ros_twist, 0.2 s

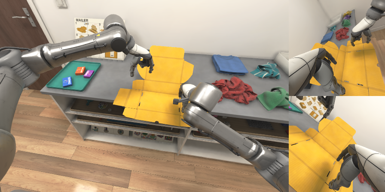R 585 -105 102, 15 2 -99, 98 10 15, 48, tips 11 5 135, 17 92 136, 6 47 79, -11 43 70. L 655 102 207, -3 5 -100, -56 82 6, 54, tips 11 -2 134, 16 -97 135, 7 -47 80, -11 -43 71. Base. Head 9 46. Camera 136 12 589, 69 10 -72, 15 -99 0

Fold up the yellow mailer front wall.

right_twist: {linear: {x: -0.036, y: 0.049, z: -0.036}, angular: {x: 0.01, y: -0.36, z: -0.08}}
right_gripper: {position: 0.051}
right_thumb: {thumb_x: 0.004, thumb_y: 0.012, thumb_z: 0.001}
right_index: {index_x: 0.001, index_y: -0.008, index_z: 0.001}
right_middle: {middle_x: 0.000, middle_y: 0.000, middle_z: 0.000}
right_ring: {ring_x: 0.000, ring_y: 0.000, ring_z: 0.000}
left_twist: {linear: {x: 0.004, y: -0.057, z: -0.088}, angular: {x: -0.07, y: -0.20, z: -0.69}}
left_gripper: {position: 0.053}
left_thumb: {thumb_x: 0.003, thumb_y: 0.018, thumb_z: -0.007}
left_index: {index_x: 0.000, index_y: -0.027, index_z: -0.003}
left_middle: {middle_x: 0.000, middle_y: 0.002, middle_z: 0.009}
left_ring: {ring_x: 0.000, ring_y: 0.000, ring_z: 0.007}
cmd_vel: {linear: {x: 0.000, y: 0.000}, angular: {z: 0.00}}
head: {pan: 0.00, tilt: 0.00}
